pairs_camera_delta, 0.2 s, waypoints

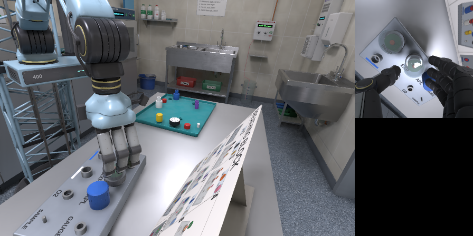R -164 98 507, -6 90 43, 59 38 -71, 61, tips 0 -43 176, 30 41 178, 0 41 178, -30 40 178. Base. Camera 439, 6 -90 -43

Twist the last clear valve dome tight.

position x=-1 y=+1 z=+0 rotation rx=+1.8 ry=-21.8 rz=-10.4 grip=+1 thumb thumb_x=+0 thumb_y=-1 thumb_z=+0 index index_x=+0 index_y=+0 index_z=+0 middle middle_x=+0 middle_y=+0 middle_z=+0 ring ring_x=+0 ring_y=+0 ring_z=+0 | base forward=+0 left=+0 turn_left=+0.0
